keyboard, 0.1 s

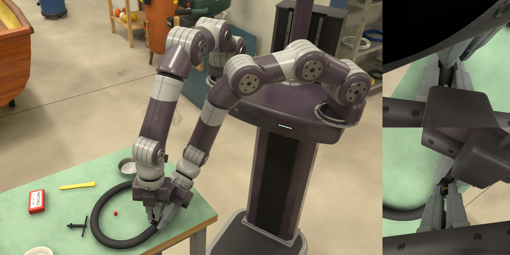R -103 771 667, -1 100 0, 100 1 -9, 9. L -96 817 676, -49 64 -59, -77 -1 63, 23. Base. Camera 839, 0 58 81, 100 0 0

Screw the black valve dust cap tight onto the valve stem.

R> e12 x9 L> x23
